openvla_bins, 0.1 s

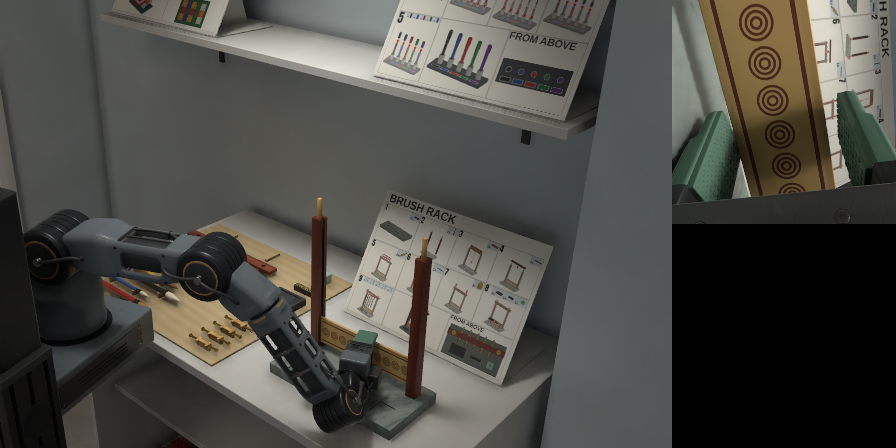R 59 256 1579, 29 -39 87, 4 -91 -42, 67. Base. Camera 986, 2 -90 -43

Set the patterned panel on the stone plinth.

128 128 129 121 126 132 182 128 128 128
